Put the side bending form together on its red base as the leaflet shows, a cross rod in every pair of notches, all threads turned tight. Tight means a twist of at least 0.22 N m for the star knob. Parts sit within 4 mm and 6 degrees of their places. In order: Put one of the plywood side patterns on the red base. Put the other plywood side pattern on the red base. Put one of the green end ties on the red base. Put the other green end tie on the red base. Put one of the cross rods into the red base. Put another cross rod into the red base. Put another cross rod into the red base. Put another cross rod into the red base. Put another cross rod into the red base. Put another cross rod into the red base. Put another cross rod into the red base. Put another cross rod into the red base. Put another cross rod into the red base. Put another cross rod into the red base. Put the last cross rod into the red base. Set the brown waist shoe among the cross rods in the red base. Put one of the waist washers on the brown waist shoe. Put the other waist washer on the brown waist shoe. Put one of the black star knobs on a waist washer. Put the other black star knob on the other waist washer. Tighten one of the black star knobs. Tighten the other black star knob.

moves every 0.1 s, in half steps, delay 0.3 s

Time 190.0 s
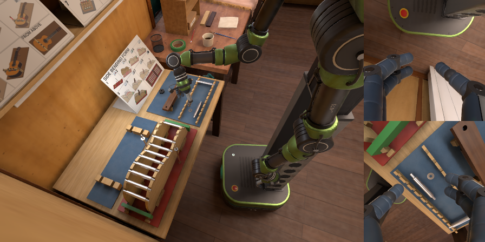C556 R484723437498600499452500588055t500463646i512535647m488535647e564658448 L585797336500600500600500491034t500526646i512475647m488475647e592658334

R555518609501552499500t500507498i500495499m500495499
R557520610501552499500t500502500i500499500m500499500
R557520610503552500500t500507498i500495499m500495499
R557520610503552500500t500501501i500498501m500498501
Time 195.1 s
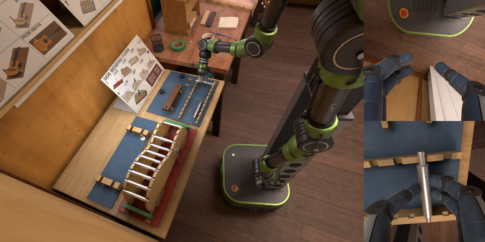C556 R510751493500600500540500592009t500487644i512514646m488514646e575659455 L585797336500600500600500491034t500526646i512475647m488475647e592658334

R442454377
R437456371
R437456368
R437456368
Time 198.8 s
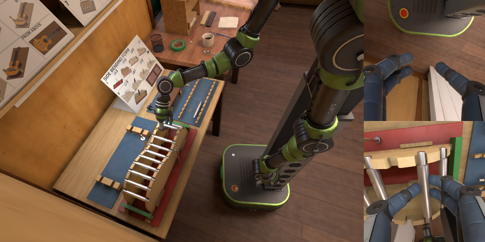C556 R459723392502600499537500593010t500487644i512514646m488514646e546651434 L585797336500600500600500491034t500526646i512475647m488475647e592658334

Ri500503500m500503500
Rt500498500
Ri500502500m500503500
Rt500498501i500502500
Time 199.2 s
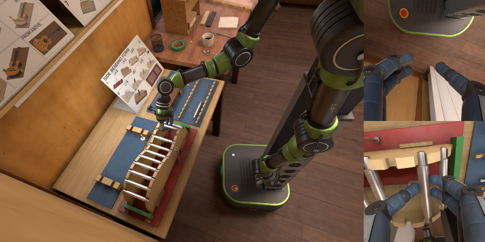C556 R459723392502600499537500593015t500484644i512516646m488516647e546651434 L585797336500600500600500491034t500526646i512475647m488475647e592658334

Rt500497501
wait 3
R501484501
R501468501t500503501i500496500m500496500
R507450507500494500500t500504501i500495500m500495500
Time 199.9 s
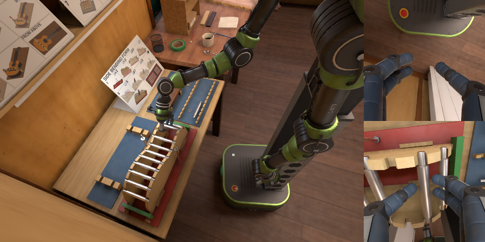C556 R459723392502600499537500593022t500480645i512520646m488520647e546651434 L585797336500600500600500491034t500526646i512475647m488475647e592658334

R515442516500486500500m500495500
R527456530500472500500t500505500i500495500m500495500
R536480540500460500500t500506500i500495500m500495500
R543508550500452500500i500495500m500495500
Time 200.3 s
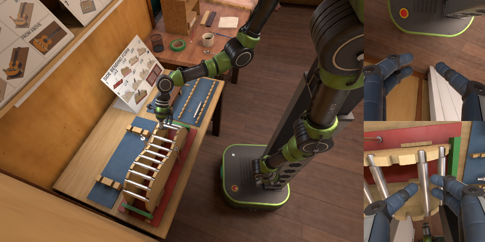C556 R460717392502600499535500594015t500483646i512516647m488516647e547652435 L585797336500600500600500491034t500526646i512475647m488475647e592658334

R544524552500448500500t500503498i500498499m500498499
R545534553501446501500t500509496i500494497m500493497
R547538552501446501500t500501500i500499500m500499500
R548540553501446501500
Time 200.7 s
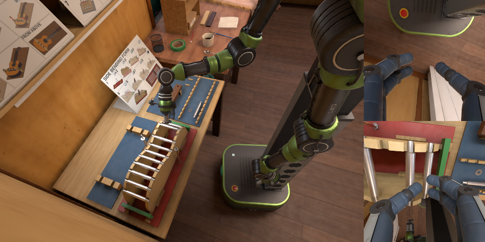C556 R466716399501600500512500599005t500489646i512511646m488511647e551654438 L585797336500600500600500491034t500526646i512475647m488475647e592658334

R548540553500448500500
R548540553500448500500
R547540552500448500500
R547540552500446500500
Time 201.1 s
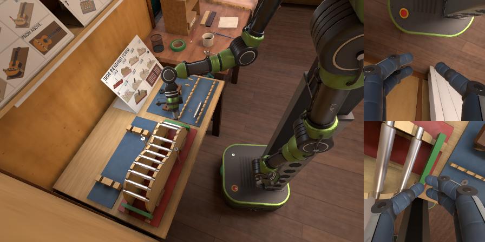C556 R473723408500600501483499598002t500490645i512510646m488510646e554655441 L585797336500600500600500491034t500526646i512475647m488475647e592658334

R548540553501446501500
R548540553501446501500
R548540553501448501500
R548540553500448500500
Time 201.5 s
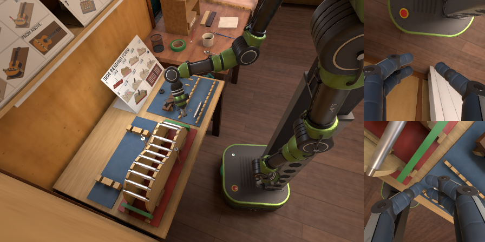C556 R480729416499600500455499589003t500490645i512510646m488510647e556656443 L585797336500600500600500491034t500526646i512475647m488475647e592658334

R547540552500448500500
R547540552501448501500
R547540552501448501500
R547540552501448501500
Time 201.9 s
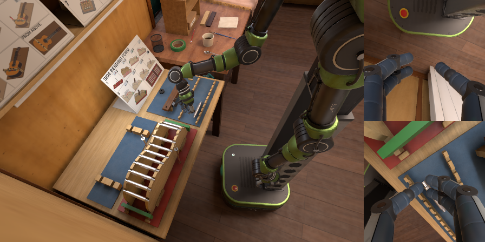C556 R487736424498600500431499573003t500490645i512510646m488510647e559657444 L585797336500600500600500491034t500526646i512475647m488475647e592658334

R544536549500450500500
R538530539500460500500
R528520528501470499500
R518512516
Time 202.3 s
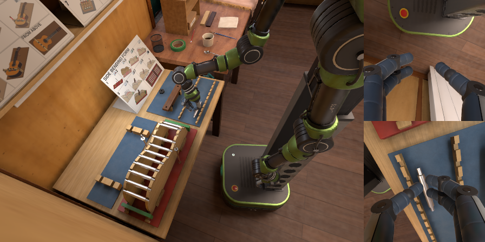C556 R494742433497600499414498551003t500490645i512510646m488510647e562657445 L585797336500600500600500491034t500526646i512475647m488475647e592658334

hold
hold
hold
hold
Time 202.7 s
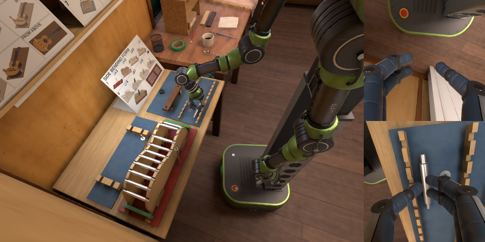C556 R497745436498600500408498539003t500490645i512510646m488510647e563658446 L585797336500600500600500491034t500526646i512475647m488475647e592658334

R500512503
R498524504
R500536506500500497500
R498538504
R500536503
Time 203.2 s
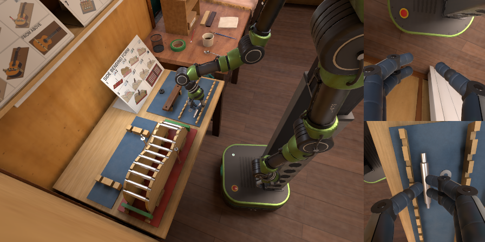C556 R497746436498600500408498539003t500490645i512510646m488510647e562658446 L585797336500600500600500491034t500526646i512475647m488475647e592658334

R501530501
R497520503
R491510505
R481504509
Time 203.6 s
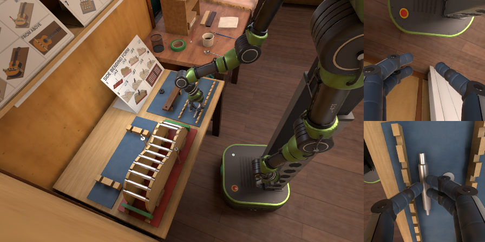C556 R497752437499600500408500539003t500490645i512510646m488510647e557656446 L585797336500600500600500491034t500526646i512475647m488475647e592658334

R474504513
R471504513i500499500
R477502513t500495500i500504500m500505500
R484496509t500488500i500511500m500512500
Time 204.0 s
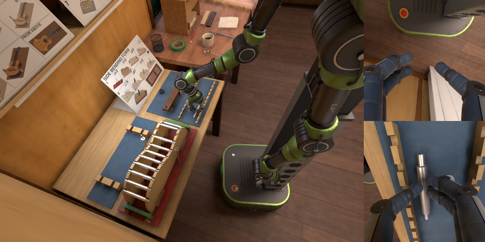C556 R495753438499600500408499539004t500489646i512510646m488510647e554655446 L585797336500600500600500491034t500526646i512475647m488475647e592658334

R494488505t500487500i500512500
R499480501t500489499i500508500m500507500
R503474500t500497500i500503500m500502500
R503478500t500502500
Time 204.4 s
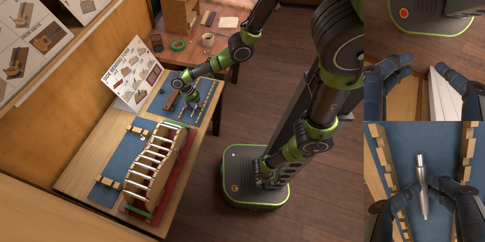C556 R492753439500600500408500539016t500482645i512515646m488516646e550654446 L585797336500600500600500491034t500526646i512475647m488475647e592658334

Ri500499500
hold
hold
hold
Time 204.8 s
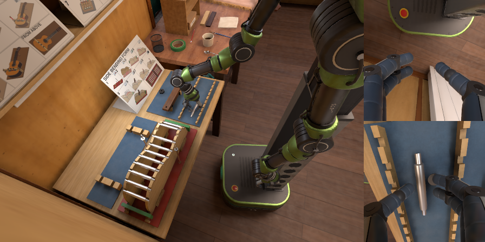C556 R492750439499600500408499539027t500476645i512520646m488520647e553655446 L585797336500600500600500491034t500526646i512475647m488475647e592658334

R508496512500500497500
R514492525499502493500
R526490544495502488500
R531492555495502486500
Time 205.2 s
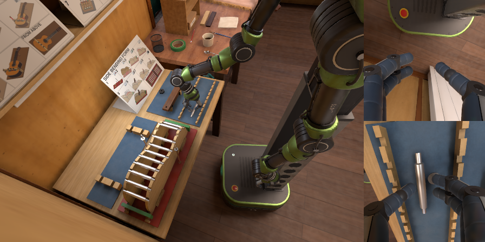C556 R491750440499600500408500539024t500479645i512520646m488520647e553655447 L585797336500600500600500491034t500526646i512475647m488475647e592658334

R527512548495502488500
R518532529
R512542511
R507538502
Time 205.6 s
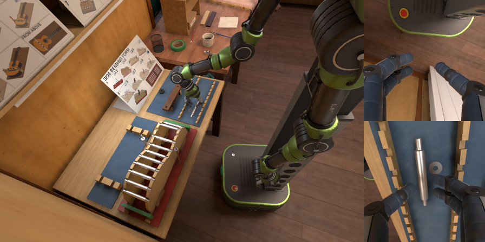C556 R495748446505600498408506540024t500479645i512520646m488520647e552655449 L585797336500600500600500491034t500526646i512475647m488475647e592658334

R504524499
hold
hold
hold
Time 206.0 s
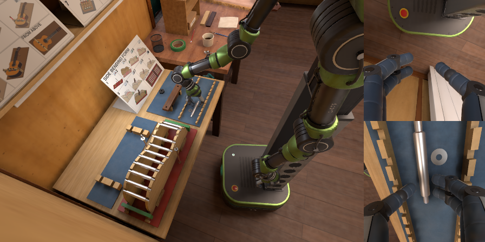C556 R497754448508600497409508540024t500479645i512520646m488520647e548653450 L585797336500600500600500491034t500526646i512475647m488475647e592658334

hold
Rt500504500i500497500m500496500
Ri500496500
Rt500505500
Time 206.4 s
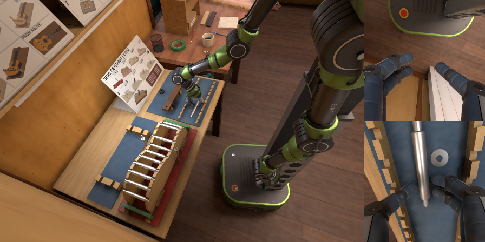C556 R497755448507600497409508540024t500479645i512519646m488520646e548653450 L585797336500600500600500491034t500526646i512475647m488475647e592658334

Rt500505500i500496500m500496500
Rt500505500i500496500m500496500
Rt500504500
Rt500501499i500501500m500501500
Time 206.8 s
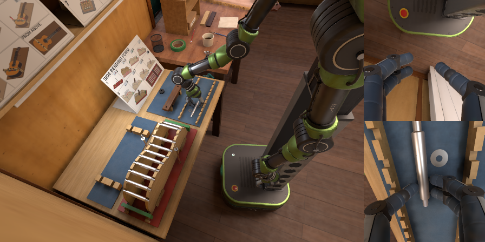C556 R497755448507600497409508540015t500484645i512516646m488516646e548653450 L585797336500600500600500491034t500526646i512475647m488475647e592658334

Rt500510495i500493497m500493497
Rt500519490i500486494m500486494
Rt500523488i500482492m500482492
R503498500t500523488i500481492m500481492
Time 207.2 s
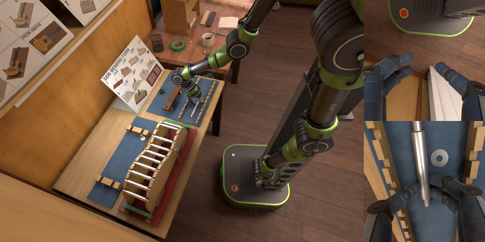C556 R497755448507600497409508540012t500486645i512515646m488515646e548653450 L585797336500600500600500491034t500526646i512475647m488475647e592658334

R503486500t500523487i500480491m500480491
R500472497500502500500
R492454483500512500500t500523488m500480491
R486440464501522501500i500479491
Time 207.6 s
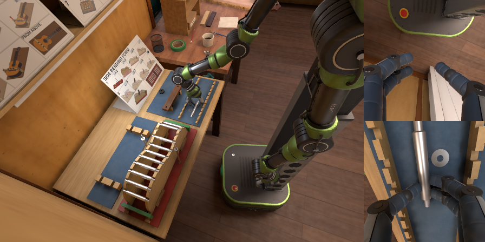C556 R497755448507600497409508540009t500488644i512514646m488514645e548653450 L585797336500600500600500491034t500526646i512475647m488475647e592658334

R477432445503534503500
R474430432503542503500
R468430426501548504500
R467432422501550504500
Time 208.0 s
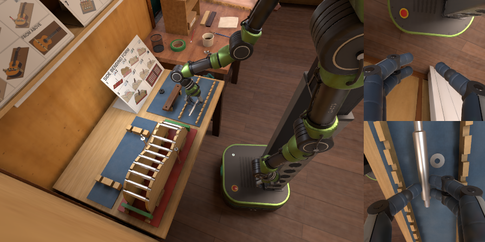C556 R495748445507600497412507546009t500488644i512514646m488514645e552654449 L585797336500600500600500491034t500526646i512475647m488475647e592658334

R466432420501552504500
R467432419501552504500
R467432419501552504500
R467432419500552503500
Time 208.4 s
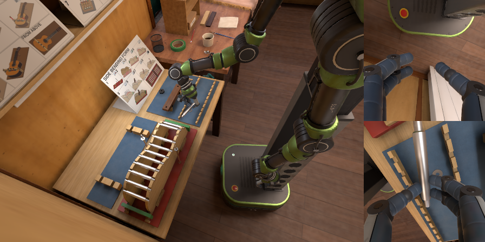C556 R489736432503600498429504570009t500488644i512514646m488514645e557656446 L585797336500600500600500491034t500526646i512475647m488475647e592658334

R466436420501552501500t500522489i500480491
R466442420501552501500
R466448420503550503500
R466454418503550503500
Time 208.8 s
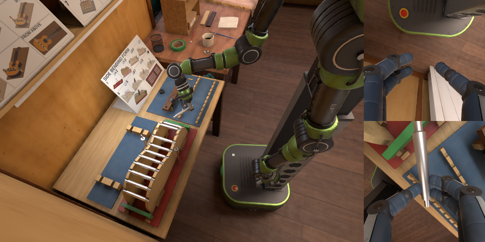C556 R483726420501600499451502587009t500488644i512514646m488514645e559657444 L585797336500600500600500491034t500526646i512475647m488475647e592658334

R466458418503552503500
R467462419503552503500
R466464420504552502500
R466468420504552502500
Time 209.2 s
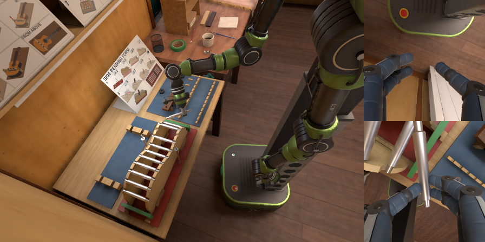C556 R478719407500600501477499597009t500488644i512514646m488514645e558656441 L585797336500600500600500491034t500526646i512475647m488475647e592658334

R464474419504550502500
R466482420503550500500t500521490
R467488422503550500500
R470492428503546500500
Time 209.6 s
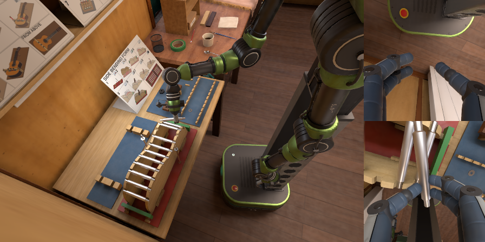C556 R472714394501600504505496600009t500488644i512514646m488514645e554655437 L585797336500600500600500491034t500526646i512475647m488475647e592658334

R475498439501538501500
R482502457501528501500i500481491m500482492
R491502475
hold
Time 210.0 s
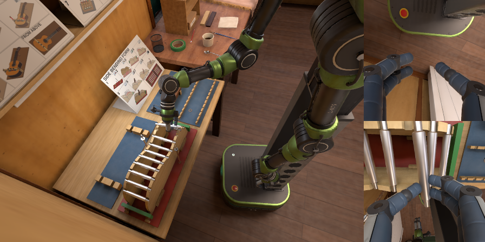C556 R466712383502600505530494595009t500488644i512513646m488514645e550652431 L585797336500600500600500491034t500526646i512475647m488475647e592658334

R500498497
hold
hold
Rt500520490
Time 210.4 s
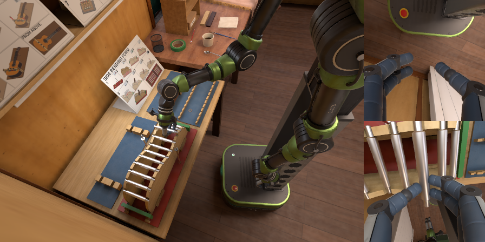C556 R465713379502600506537494593009t500488644i512513646m488514645e548651430 L585797336500600500600500491034t500526646i512475647m488475647e592658334

hold
hold
R503498503
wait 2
R500510503500502500500
R500522503
R498530504500504500500
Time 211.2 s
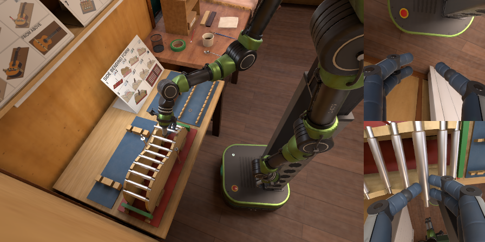C556 R465713379502600505537494593009t500487644i512513646m488514645e548652430 L585797336500600500600500491034t500526646i512475647m488475647e592658334

R500534503
R501532501
R501528501t500515493i500486493m500486494
R503518500t500505498i500495498m500495498
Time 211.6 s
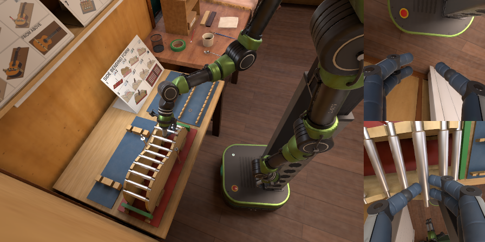C556 R465717380502600505538494592009t500487644i512513646m488514645e548651429 L585797336500600500600500491034t500526646i512475647m488475647e592658334

Rt500499500i500501500m500501500
Rt500498500i500502500m500502500
Rt500497500i500503500m500503500
Ri500503500m500503500
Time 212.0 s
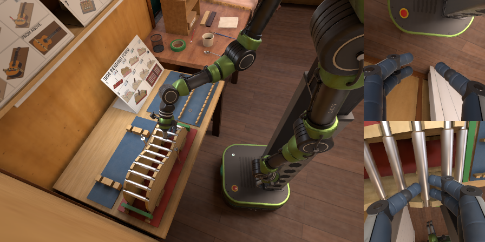C556 R464721380502600506539494592011t500486644i512514646m488515646e547651429 L585797336500600500600500491034t500526646i512475647m488475647e592658334

Rt500498500
Ri500501500m500501500
R501498501t500499500
Rt500498500i500501500m500501500
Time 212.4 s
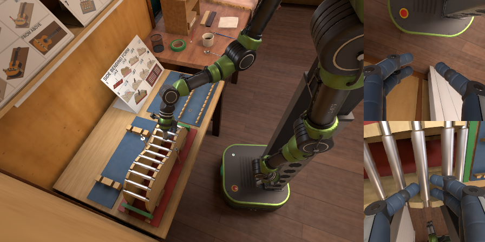C556 R465721380502600506539494592017t500483644i512517646m488518646e547651429 L585797336500600500600500491034t500526646i512475647m488475647e592658334

Rt500497501i500502501m500501501
hold
Rm500501501
hold
Rt500499500
R501496501
R503484500
R503470503500498500500
R505450514500494500500
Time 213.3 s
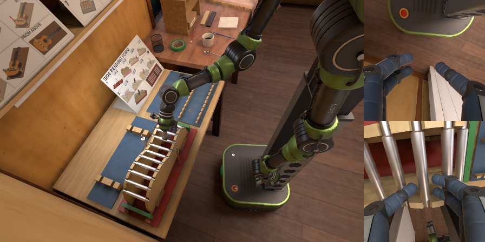C556 R464721380502600505539494592023t500480645i512519647m488519647e547651429 L585797336500600500600500491034t500526646i512475647m488475647e592658334

R508438533501490499500t500496500i500504500m500504500
R514448569503478500500t500487500i500513500m500513500
R520470603503468500500t500486500i500514500m500514500
R526496630504460499500
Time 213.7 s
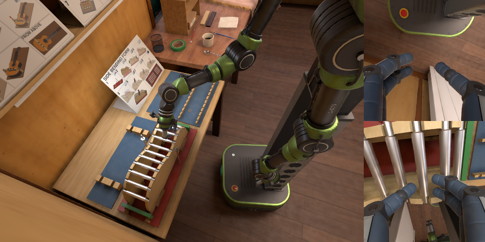C556 R465716381502600506537494593023t500479645i512519647m488519647e549652430 L585797336500600500600500491034t500526646i512475647m488475647e592658334

R527514640504458499500
R530524643504456499500
R530528643506456500500
R530530640504454502500
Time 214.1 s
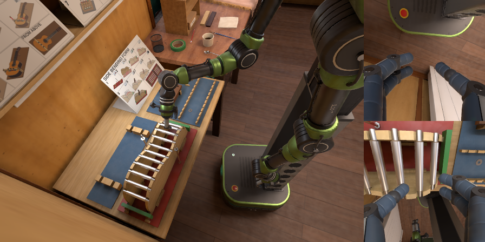C556 R467712396501600508521492597050t500466645i512533647m488533647e553655437 L585797336500600500600500491034t500526646i512475647m488475647e592658334

R530530640506454500500
R530530640506456500500
R528530642506456500500
R528530642504456502500
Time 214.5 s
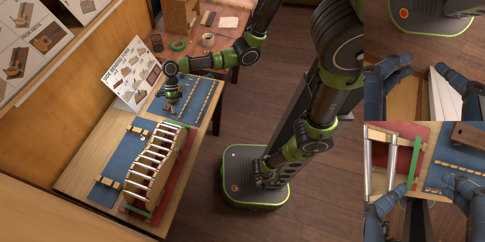C556 R471716419498600510497490599052t500465645i512534647m488534647e558656444 L585797336500600500600500491034t500526646i512475647m488475647e592658334

R530530643504456502500
R531530642504456502500
R531530642504456502500
R530530640504454502500
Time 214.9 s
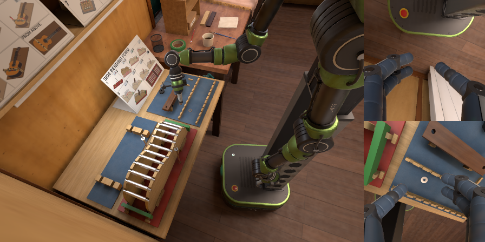C556 R475721441495599511473488596052t500465645i512534647m488534647e560657448 L585797336500600500600500491034t500526646i512475647m488475647e592658334

R528530642506454503500
R528530642506456503500
R528530642506456503500
R529528639504458502500
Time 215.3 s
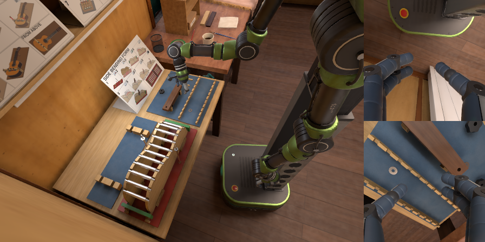C556 R480726464491599511451486586052t500465645i512534647m488534647e559657453 L585797336500600500600500491034t500526646i512475647m488475647e592658334

R528526629504460502500
R522520604504466502500
R517516576504476502500
R509508546504486502500
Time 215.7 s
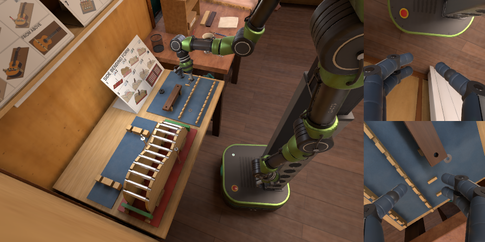C556 R484731486486599509432484572052t500465645i512534647m488534647e556655460 L585797336500600500600500491034t500526646i512475647m488475647e592658334

hold
hold
hold
hold
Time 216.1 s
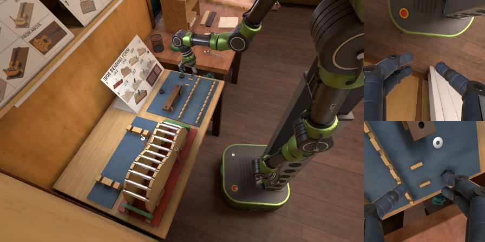C556 R486734498484598509424482562052t500465645i512534647m488534647e554654463 L585797336500600500600500491034t500526646i512475647m488475647e592658334

hold
hold
R503498497
hold
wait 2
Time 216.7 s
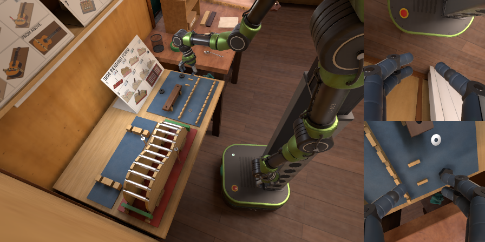C556 R486734499484598509423482562052t500465645i512534647m488534647e554654463 L585797336500600500600500491034t500526646i512475647m488475647e592658334

B500500501
B500501510
B500502527
B500504545
B500505556
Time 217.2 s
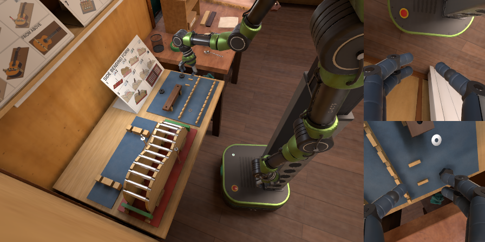C556 R486734498484598509423482562052t500465645i512534647m488534647e554654463 L585797336500600500600500491034t500526646i512475647m488475647e592658334

B500505561
R502498496 B500504559
B500504549
B499503533
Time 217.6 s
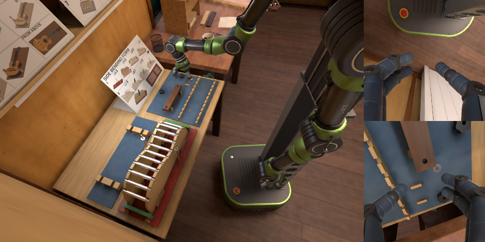C556 R472734480483598507416482550052t500465645i512534647m488534647e543654453 L592797333500600500600500505034t500526646i512475647m488475647e601658332

B499501515
hold
hold
hold
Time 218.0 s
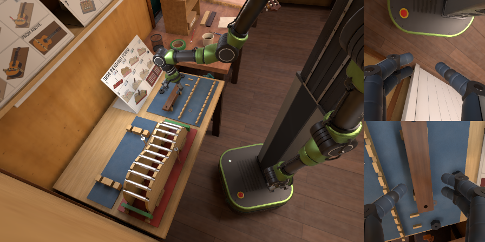C556 R462734461482598505410482539052t500465645i512534647m488534647e537654446 L600797331500600500599500517034t500526646i512475647m488475647e607658331

hold
hold
hold
hold
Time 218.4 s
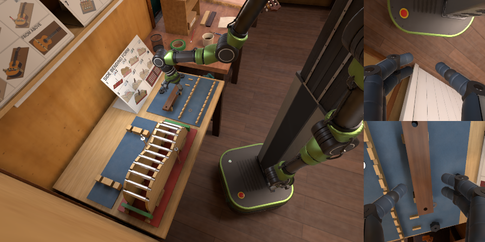C556 R462734462482598505410482539052t500465645i512534647m488534647e537654446 L600797331500600500599500517034t500526646i512475647m488475647e607658331

hold
hold
R500502500499500496500
R499508499498500489500
